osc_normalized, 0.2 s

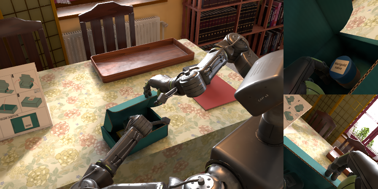R 439 31 974, 39 1 -92, 92 0 39, 29, tips 15 25 124, 24 69 126, 7 70 126, -10 40 66, -21 39 60. L 493 73 776, 17 -8 -98, -90 40 -19, 42, tips 17 -18 125, 23 -75 125, 6 -74 125, -10 -40 66, -22 -40 59. Base. Camera -143 529 1544, 64 -50 -58, -63 -77 -5

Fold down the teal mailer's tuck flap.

[0.000, 0.001, -0.097, 0.000, 0.000, 0.000, 0.44, 0.000, 0.000, 0.000, 0.000, -0.007, 0.002, 0.001, -0.007, -0.006, 0.000, 0.000, 0.000, 0.000, 0.000, 0.000, 0.000, 0.000, 0.000, 0.000, 0.000, 0.000, -0.23, -0.004, -0.007, 0.002, 0.000, 0.000, 0.000, 0.000, 0.000, 0.000, 0.000, 0.000, 0.000, 0.000, 0.000, 0.000, 0.000, 0.000, 0.000]
